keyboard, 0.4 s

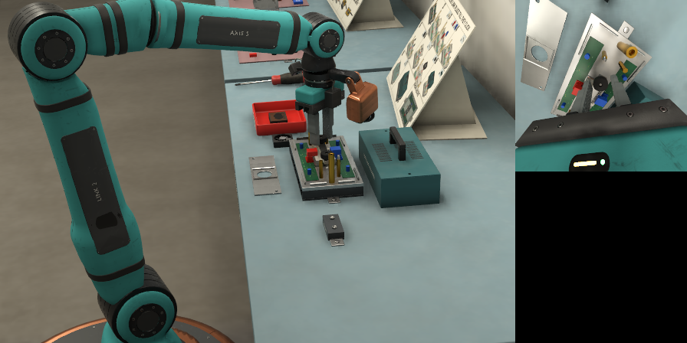R 99 715 1646, 0 100 0, 67 0 74, 34. Base. Camera 782, -2 43 90, 100 5 0

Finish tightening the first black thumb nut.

> r32 s3
